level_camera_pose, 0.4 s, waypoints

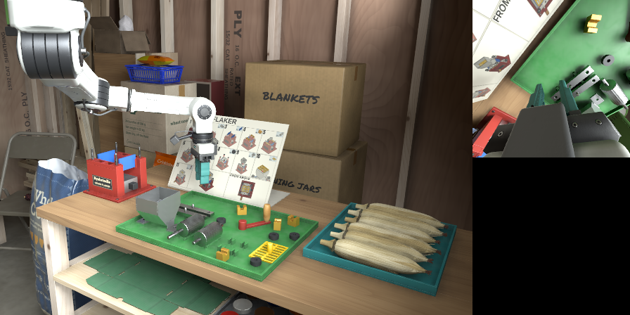R -104 440 1307, -1 100 0, 39 0 -92, 33. Base. Camera 544, 0 27 96, 100 -2 0
R474610577499600500539500408033 B500500500

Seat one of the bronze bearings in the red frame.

R507619562500600500511500401033
